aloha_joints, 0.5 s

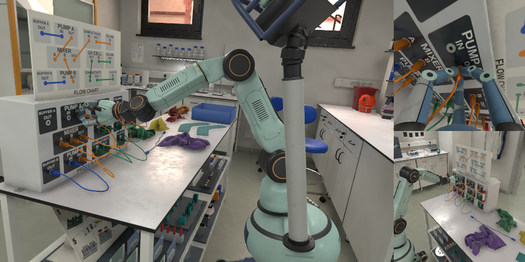R joints -20 13 101 47 -30 10, 672 153 234, 97 -2 -23, 13 -78 61, 6, tips 0 -11 145, 8 6 145, -11 6 146. Torso joints 145. Base. Camera 10 928 455, 27 -93 -25, -95 -29 8
[-0.354, 0.231, 1.756, 0.812, -0.522, 0.168, 0.04, 0.000, -0.011, 0.145, 0.008, 0.006, 0.145, -0.011, 0.006, 0.146, 0.145, 0.000, 0.000, 0.000]

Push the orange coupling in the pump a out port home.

[-0.357, 0.218, 1.773, 0.812, -0.524, 0.169, 0.32, 0.000, 0.022, 0.118, -0.030, -0.017, 0.103, 0.031, -0.018, 0.102, 0.145, 0.000, 0.000, 0.000]
